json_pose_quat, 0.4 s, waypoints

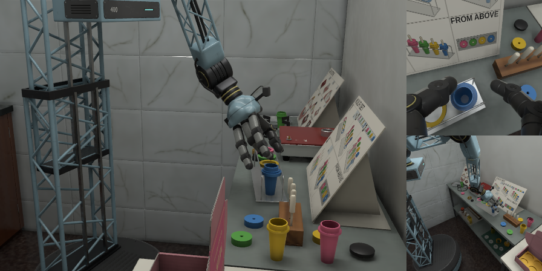R 747 -113 154, 68 -4 -73, -3 -100 2, 51, tips 0 -39 176, 30 109 168, 0 36 178, -30 110 168. Camera 1111 -1269 527, -43 86 -27, 89 45 0
{"arm": {"position": [0.747, -0.113, 0.154], "rotation": [0.017, 0.931, -0.011, 0.364], "gripper": 0.051, "thumb": [0.000, -0.039, 0.176], "index": [0.030, 0.109, 0.168], "middle": [0.000, 0.036, 0.178], "ring": [-0.030, 0.110, 0.168]}}

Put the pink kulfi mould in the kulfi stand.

{"arm": {"position": [0.810, -0.193, 0.173], "rotation": [0.029, 0.926, -0.032, 0.375], "gripper": 0.052, "index": [0.030, 0.122, 0.160], "middle": [0.000, 0.037, 0.178], "ring": [-0.030, 0.124, 0.157]}}
